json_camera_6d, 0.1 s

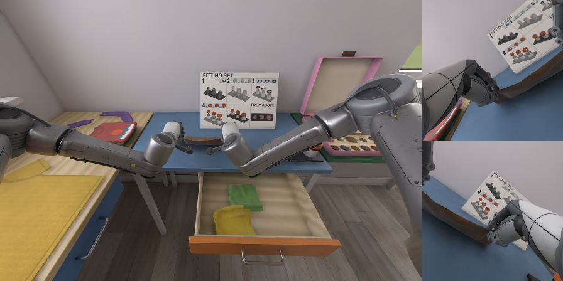R 65 -10 709, 0 32 95, 1 -95 32, 0, tips 18 45 133, 26 58 135, 6 58 134, -12 47 60. L -140 -13 706, 0 32 95, -1 95 -32, 0, tips 18 -44 133, 25 -60 135, 7 -59 134, -11 -46 61. Base. Head 0 38. Camera 1255, 0 -78 -62
{"right": {"position": [0.065, -0.010, 0.709], "rotation": [-1.000, -0.004, 0.006, 0.005, -0.948, 0.318], "gripper": 0.000, "thumb": [0.018, 0.045, 0.133], "index": [0.026, 0.058, 0.135], "middle": [0.006, 0.058, 0.134], "ring": [-0.012, 0.047, 0.060]}, "left": {"position": [-0.140, -0.013, 0.706], "rotation": [1.000, 0.005, -0.003, -0.006, 0.947, -0.320], "gripper": 0.000, "thumb": [0.018, -0.044, 0.133], "index": [0.025, -0.060, 0.135], "middle": [0.007, -0.059, 0.134], "ring": [-0.011, -0.046, 0.061]}, "base": [0.000, 0.000, 0.000], "head": [0.001, 0.664]}

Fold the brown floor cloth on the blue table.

{"right": {"position": [0.064, 0.011, 0.705], "rotation": [-1.000, -0.003, 0.007, 0.005, -0.948, 0.320], "gripper": 0.000, "thumb": [0.018, 0.053, 0.130], "index": [0.025, 0.053, 0.133], "middle": [0.006, 0.055, 0.133], "ring": [-0.012, 0.047, 0.060]}, "left": {"position": [-0.140, 0.009, 0.703], "rotation": [1.000, 0.005, -0.002, -0.006, 0.947, -0.323], "gripper": 0.000, "thumb": [0.018, -0.053, 0.130], "index": [0.024, -0.055, 0.134], "middle": [0.006, -0.056, 0.133], "ring": [-0.011, -0.046, 0.061]}, "base": [0.000, 0.000, 0.000], "head": [0.000, 0.664]}
